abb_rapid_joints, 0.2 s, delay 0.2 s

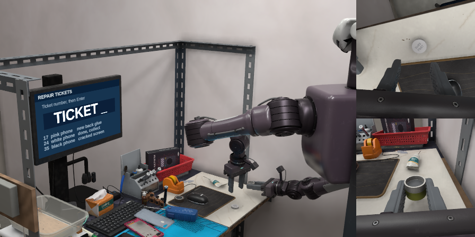R joints 29 3 -61 47 6 18 -150, 612 125 53, 68 72 -16, 73 -69 0, 31. L joints 60 50 -76 95 -74 -24 155, 494 233 100, 15 -3 -99, -45 89 -9, 46. Torso joints 773. Camera -1103 719 850, 95 -14 -26, -14 -99 2
T_ROB_R: MoveAbsJ [29.0,3.4,-61.2,47.1,5.9,17.7,-150.3], vmax, fine, tool0;
T_ROB_R: g_MoveTo 30.5;
T_ROB_L: MoveAbsJ [59.7,50.3,-75.6,95.2,-73.8,-24.1,154.9], vmax, fine, tool0;
T_ROB_L: g_MoveTo 46.0;
Set_torso [772.6];

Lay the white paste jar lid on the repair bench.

T_ROB_R: MoveAbsJ [31.5,-4.8,-60.6,29.5,7.6,26.6,-150.2], vmax, fine, tool0;
T_ROB_R: g_MoveTo 0.0;
T_ROB_L: MoveAbsJ [59.7,50.3,-75.6,95.2,-73.9,-24.1,154.9], vmax, fine, tool0;
